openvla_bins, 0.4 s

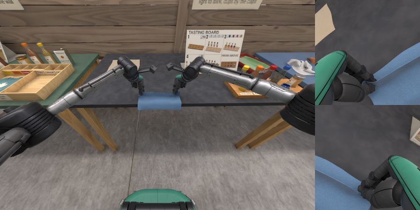R 105 -76 626, -18 76 62, 0 -63 77, 0, tips 14 44 123, 24 47 125, 6 49 127, -10 43 56, -22 41 51. L -95 -71 621, 5 77 63, 0 63 -78, 0, tips 16 -43 124, 24 -50 126, 6 -46 125, -10 -43 56, -22 -42 51. Base. Head 0 38. Camera 449, 0 -68 -73

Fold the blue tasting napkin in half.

129 130 143 117 128 128 0 128 128 128 128 128 128 128 128 128 128 128 128 128 128 128 129 133 143 118 128 128 0 128 128 128 128 128 128 128 128 128 128 128 128 128 128 128 128 128 128 128 128
